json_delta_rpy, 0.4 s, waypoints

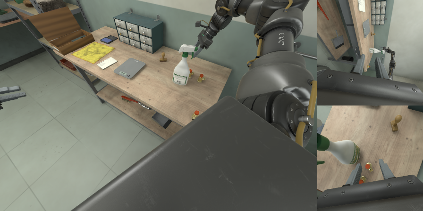R 533 -628 1074, 29 35 -89, 80 -60 2, 50. L 716 258 1117, 6 -96 -27, -18 -28 94, 30. Base. Camera 109 -43 1478, 46 -33 -83, -59 -81 0

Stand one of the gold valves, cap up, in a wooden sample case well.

{"right": {"position": {"x": -23.8, "y": 8.1, "z": -102.7}, "rotation": {"roll": -0.7, "pitch": 2.2, "yaw": 5.2}}, "left": {"position": {"x": -0.6, "y": 0.4, "z": 0.2}}}
